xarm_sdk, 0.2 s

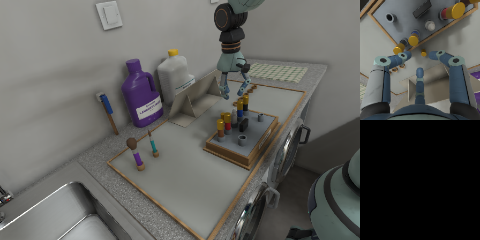R 403 -104 152, -1 0 -100, 89 46 -1, 42, tips 0 -29 147, 25 15 146, -25 14 146. Base. Camera 96 469 475, 61 -58 -55, -75 -65 -15
arm.set_servo_cartesian([403.4, -103.7, 152.2, -179.5, -0.5, 117.6])
arm.set_gripper_position(252)
arm.move_thumb(0.0, -29.1, 146.9)
arm.move_index(25.3, 14.8, 146.1)
arm.move_middle(-24.9, 14.3, 146.4)
base.move(0.0, 0.0, 0.0)

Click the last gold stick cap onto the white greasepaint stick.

arm.set_servo_cartesian([412.4, -105.9, 147.2, -179.5, 0.0, 108.6])
arm.move_thumb(0.0, -29.2, 147.0)
arm.move_index(25.4, 14.9, 146.0)
arm.move_middle(-24.6, 14.0, 146.7)
